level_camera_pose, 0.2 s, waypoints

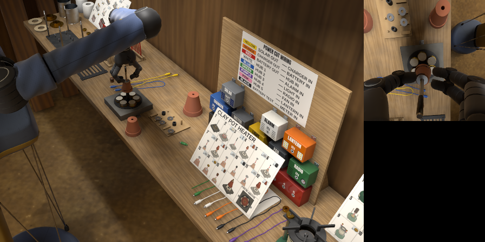R -271 1245 1876, 0 100 0, -90 1 -43, 31, tips 0 -28 158, 15 26 160, -15 25 160. Base. Camera 1439, 1 63 78, 100 -1 0
R432811719500600500410501457031t500500500i500500500m500500500 B500500500

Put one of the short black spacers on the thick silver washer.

R435811714500600500404500472030
